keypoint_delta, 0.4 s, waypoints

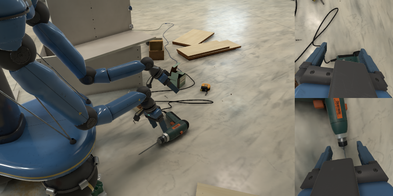R 35 807 926, 34 94 -3, 63 -25 -74, 72. L 124 706 1164, 66 75 10, 30 -14 -94, 94. Camera 921, -2 56 83, 100 4 0

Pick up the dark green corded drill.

R515580495 L500501500
